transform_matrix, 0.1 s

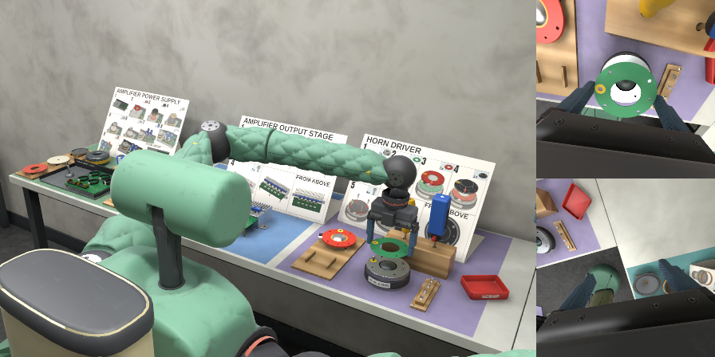R 645 -513 335, 0 0 -100, 0 -100 0, 110. L 736 -120 108, 0 0 -100, 1 -100 0, 103. Camera -436 -538 828, 75 52 -40, 57 -82 0
right matrix: 1.000 0.000 -0.003 0.645 0.000 -1.000 0.002 -0.513 -0.003 -0.002 -1.000 0.335; gripper: 0.110
left matrix: 1.000 0.007 0.003 0.736 0.007 -1.000 0.004 -0.120 0.003 -0.004 -1.000 0.108; gripper: 0.103

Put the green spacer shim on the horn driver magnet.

right matrix: 1.000 0.000 -0.002 0.644 0.000 -1.000 0.002 -0.512 -0.002 -0.002 -1.000 0.336
left matrix: 1.000 0.008 0.006 0.736 0.008 -1.000 0.000 -0.120 0.006 0.000 -1.000 0.096; gripper: 0.098
